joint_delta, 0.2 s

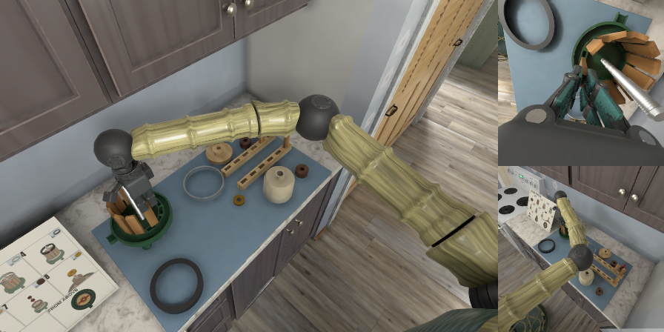R joints 94 16 90 77 93 92 -25, 844 69 222, 0 -1 -100, 100 -8 0, 9. Torso joints 754. Base. Camera 336 187 923, 42 -46 -78, -74 -68 0

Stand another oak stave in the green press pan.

R492495508495492505500491 T504 B500500500
